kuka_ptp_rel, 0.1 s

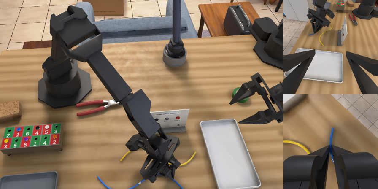R joints 34 29 94 4 32 168, 502 -168 12, 33 26 -91, 68 -73 4, 3. L joints 36 20 88 52 53 98, 409 55 156, -5 -75 -66, -100 5 1, 66. Camera 757 -315 764, -61 14 -78, 22 98 0

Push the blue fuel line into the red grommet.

R: PTP_REL {A1 -0.17, A2 0.00, A3 -0.58, A4 0.25, A5 1.37, A6 -2.43}
R: GRIP(0.0)
